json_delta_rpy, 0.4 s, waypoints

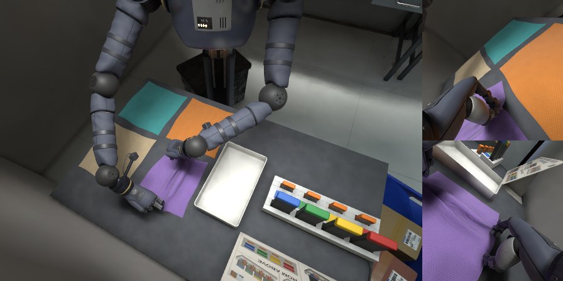R 627 -222 15, 1 1 -100, 42 91 1, 46, tips 15 20 123, 23 80 125, 6 81 124, -10 40 65, -21 39 59. L 436 -129 42, 1 -1 -100, 43 90 0, 0, tips 13 -33 124, 22 -43 123, 7 -45 124, -10 -43 56, -22 -42 50. Base. Camera 820 73 891, -47 -9 -88, -7 100 -6

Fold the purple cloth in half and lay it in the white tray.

{"right": {"position": {"x": -1.0, "y": -0.1, "z": -5.2}, "rotation": {"roll": 0.3, "pitch": 0.1, "yaw": 0.1}, "grip": 0.29, "thumb": {"thumb_x": -0.6, "thumb_y": -3.9, "thumb_z": 1.3}, "index": {"index_x": 0.8, "index_y": -2.8, "index_z": 1.6}, "middle": {"middle_x": 0.0, "middle_y": -3.7, "middle_z": 1.3}, "ring": {"ring_x": 0.1, "ring_y": -0.1, "ring_z": -0.2}, "little": {"little_x": -0.1, "little_y": -0.1, "little_z": 0.1}}, "left": {"position": {"x": 0.7, "y": -0.5, "z": -0.3}, "rotation": {"roll": 0.0, "pitch": 0.1, "yaw": 0.0}, "thumb": {"thumb_x": 4.5, "thumb_y": -22.5, "thumb_z": -8.2}, "index": {"index_x": -2.6, "index_y": 6.2, "index_z": -3.2}, "middle": {"middle_x": -2.5, "middle_y": 8.1, "middle_z": -4.5}, "ring": {"ring_x": -0.2, "ring_y": 0.3, "ring_z": 0.1}, "little": {"little_x": 0.4, "little_y": 0.0, "little_z": -0.1}}}
